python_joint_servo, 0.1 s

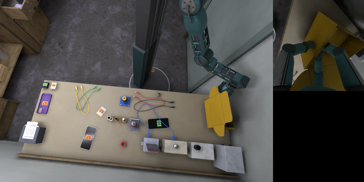R joints -2 29 64 9 -98 60, 567 -29 99, 26 -41 -87, 47 -74 49, 8, tips 0 -21 152, 6 3 153, -8 4 152. Torso joints 825. Base. Camera 205 -595 1072, -17 25 -95, 80 59 1
arm.servo_j([-0.028, 0.507, 1.109, 0.166, -1.712, 1.043])
arm.gripper.move(0.008)
arm.move_thumb(0.000, -0.021, 0.152)
arm.move_index(0.006, 0.003, 0.153)
arm.move_middle(-0.008, 0.004, 0.152)
torso.move(0.825)
base.move(0.000, 0.000, 0.000)

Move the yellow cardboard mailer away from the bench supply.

arm.servo_j([-0.030, 0.505, 1.111, 0.162, -1.712, 1.045])
arm.gripper.move(0.000)
arm.move_thumb(0.000, -0.015, 0.150)
arm.move_index(-0.003, -0.002, 0.148)
arm.move_middle(0.000, 0.000, 0.148)
